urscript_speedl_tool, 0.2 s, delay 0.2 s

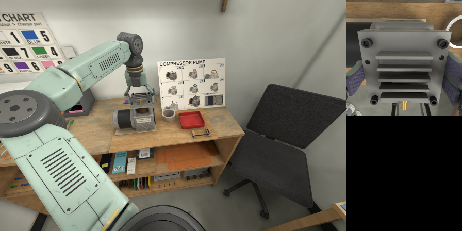R -154 376 520, 0 100 0, 99 0 16, 96. Base. Head -11 42. Camera 553, 0 67 74, 100 0 0

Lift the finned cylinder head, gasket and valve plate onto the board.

speedl(in_tool([0.001, -0.003, -0.007, 0.00, 0.00, 0.00]), a=5)
rq_move(72)
set_base([0.000, 0.000, 0.00])
set_head([0.00, 0.00])
